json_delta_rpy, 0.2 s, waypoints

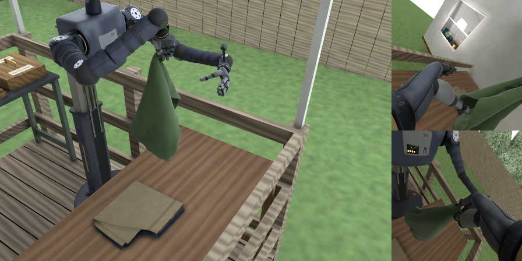R 470 -100 605, 0 0 -100, -42 91 0, 0, tips 20 53 119, 22 64 127, 4 47 122, -12 49 122, -27 51 109. L 590 123 413, -37 -91 -18, -93 37 0, 96, tips 15 12 123, 21 -106 124, 4 -106 125, -13 -107 122, -28 -104 102. Base. Camera 1229 -1211 1224, -38 71 -59, 88 48 2

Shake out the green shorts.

{"right": {"position": {"x": -0.3, "y": 0.0, "z": 0.8}, "rotation": {"roll": 0.0, "pitch": 0.1, "yaw": 0.0}, "thumb": {"thumb_x": 1.2, "thumb_y": 26.2, "thumb_z": -17.6}, "index": {"index_x": -3.2, "index_y": -32.1, "index_z": -13.5}, "middle": {"middle_x": 0.8, "middle_y": -3.6, "middle_z": -2.4}, "ring": {"ring_x": 0.0, "ring_y": 0.5, "ring_z": 0.0}, "little": {"little_x": 0.1, "little_y": 0.5, "little_z": 0.0}}, "left": {"position": {"x": -0.1, "y": 0.3, "z": 0.4}}, "base": {"forward": -0.2, "left": 0.0, "turn_left": 0.0}}
